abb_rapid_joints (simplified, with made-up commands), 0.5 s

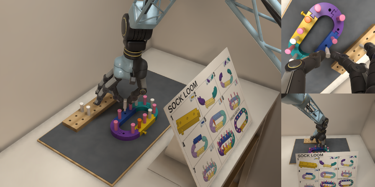R joints 13 52 -12 89 25 39 -77, 787 -245 98, 10 8 -99, 79 60 13, 10, tips 0 -18 176, 30 96 175, 0 15 178, -30 97 175. Torso joints 554. Base. Camera 205 522 823, 45 -67 -59, -82 -57 2
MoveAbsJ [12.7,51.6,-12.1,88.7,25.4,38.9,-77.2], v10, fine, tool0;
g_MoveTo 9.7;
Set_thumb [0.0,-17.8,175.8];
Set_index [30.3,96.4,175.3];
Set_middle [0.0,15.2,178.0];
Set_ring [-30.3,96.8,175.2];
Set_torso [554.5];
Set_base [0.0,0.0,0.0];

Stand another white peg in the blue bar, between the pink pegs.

MoveAbsJ [12.3,51.9,-12.2,89.2,25.2,38.0,-76.9], v20, fine, tool0;
g_MoveTo 0.0;
Set_thumb [0.0,-11.8,173.8];
Set_index [30.3,95.8,175.4];
Set_middle [0.0,5.8,174.9];
Set_ring [-30.3,95.7,175.5];
